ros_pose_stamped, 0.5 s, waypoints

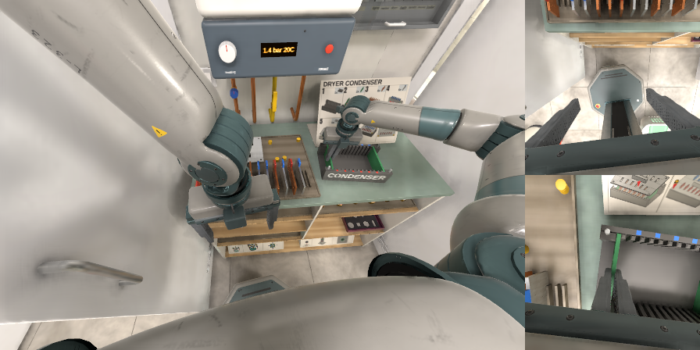R 579 -427 58, 13 -4 -99, -29 -96 0, 6. L 280 -2 233, 0 0 -100, 0 -100 0, 128. Camera 127 -19 634, 59 -13 -80, -22 -97 0
right_pose: {position: {x: 0.5788, y: -0.4266, z: 0.0579}, orientation: {x: 0.987, y: -0.145, z: 0.070, w: 0.010}}
right_gripper: {position: 0.0060}
left_pose: {position: {x: 0.2800, y: -0.0023, z: 0.2328}, orientation: {x: -1.000, y: 0.000, z: 0.001, w: 0.001}}
left_gripper: {position: 0.1280}

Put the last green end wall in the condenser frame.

right_pose: {position: {x: 0.5791, y: -0.4263, z: 0.0575}, orientation: {x: 0.987, y: -0.145, z: 0.069, w: 0.009}}
right_gripper: {position: 0.0304}
left_pose: {position: {x: 0.2804, y: -0.0026, z: 0.2327}, orientation: {x: -1.000, y: -0.001, z: 0.001, w: 0.001}}
